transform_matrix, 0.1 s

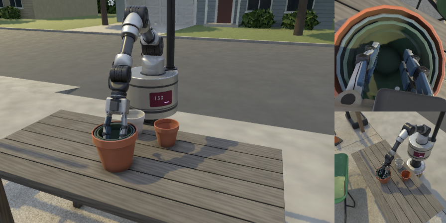R 593 -382 127, 37 -26 -89, -56 -83 0, 51. Camera 1500 -553 626, -84 37 -39, 40 92 0
matrix: 0.741 -0.558 0.374 0.593 -0.496 -0.830 -0.255 -0.382 0.453 0.003 -0.891 0.127; gripper: 0.051

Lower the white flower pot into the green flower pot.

matrix: 0.747 -0.558 0.362 0.586 -0.502 -0.830 -0.243 -0.377 0.436 0.000 -0.900 0.175; gripper: 0.036
